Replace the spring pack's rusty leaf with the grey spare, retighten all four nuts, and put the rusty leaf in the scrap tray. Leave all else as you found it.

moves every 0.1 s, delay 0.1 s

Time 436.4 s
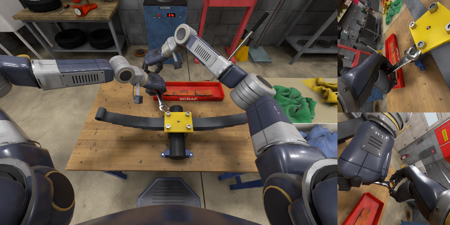C556 R481604384484596523401485493017t514534622i526569627m505563626r490543556l478542551e567571321 L488617359492596525404500471000t515459606i519449608m507455563r490457556l478458551e402539305 E500556

R504502493 L505502493
R505500496 L504500496
R506499499 L504499499
R510500501500504500500 L506499501500503500500
R515500502500507500500t502515495m501495498 L509499502500507500500
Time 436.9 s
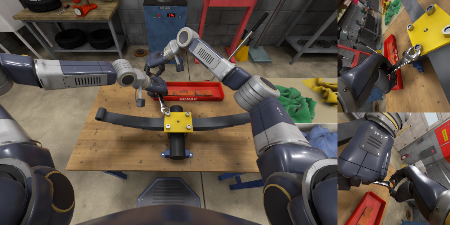C556 R484605383484596523401485496017t514534622i526569627m505564626r490543556l478542551e570573320 L490618358493596525404500473000t515460606i519449608m507455563r490457556l478458551e404539306 E500556

R517499501500508500500t502513496 L510499501500509500500
R517499500500509500500t502516494i498486496 L510498500500510500500
R517500499500509500500t503518494i497485496m500493498 L509499499500509500500
R516500497500508500500t503519493i497484496 L508499498501508500500
R511500495500506500500 L505499497501506500500
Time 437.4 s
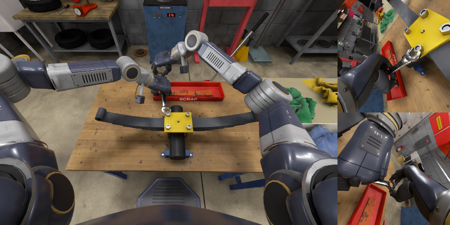C557 R493605385488596526402484513017t513536622i526569627m506564627r490543556l478542551e579574317 L495618359497596527401500489000t515460606i519449608m507455563r490457556l478458551e405548308 E500556

R505500493m500492497 L503499495500504500500e502504502
R502501491499501499500 L501499493
R501502489499500499500e504498499 L501499493
L501499494
R500501490
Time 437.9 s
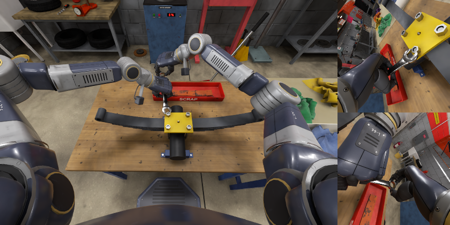C557 R495605384489596527403484517016t512537622i526570627m505566627r490543556l478542551e582573315 L495618357498596526400500493000t515460606i519449608m507455563r490457556l478458551e404548307 E500556

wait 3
Rt506517493m501490496
L501498497
L501498496
hold
hold
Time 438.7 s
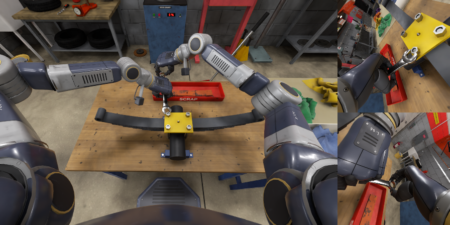C557 R495605384489596527403484517016t512537621i526570627m504566627r490543556l478542551e582573315 L495618356498596526400500493000t515460606i519449608m507455563r490457556l478458551e404547307 E500556

Rt505512496i496480494m501485493
hold
R499501492 L501498498
R498501494 L500497501
R504501495499501499500 L502497502500503500500
R514501495499507500500 L507498502500509500500i503513491
